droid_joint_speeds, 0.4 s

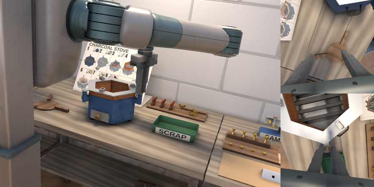R joints 83 50 -93 128 -99 86 9, 473 -222 162, 0 0 -100, 94 -35 0, 22. L joints 102 43 -113 131 -93 73 27, 455 189 187, 0 0 -100, -87 -50 0, 82. Torso joints 752. Base. Camera -647 -620 589, 88 31 -35, 37 -92 11

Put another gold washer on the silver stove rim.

[0.09, 0.01, 0.06, 0.00, 0.13, 0.07, -0.04, 0.83, 0.00, 0.02, 0.00, 0.14, -0.04, 0.01, 0.13, 0.36, 0.000, 0.000, 0.000, 0.000]
